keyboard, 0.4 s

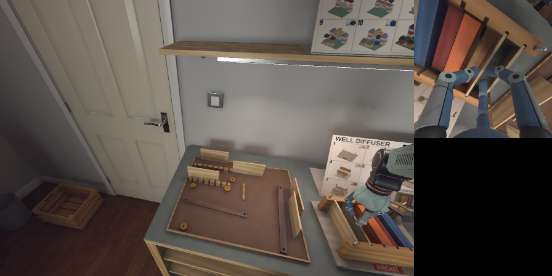R 547 590 306, 8 99 -9, -99 9 12, 19, tips 0 -17 147, 14 9 146, -15 9 147. Base. Camera 1573, 0 60 80, 100 0 0

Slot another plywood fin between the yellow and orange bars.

> a48 r29 w9 i1 e2 j1 index 1 0 0
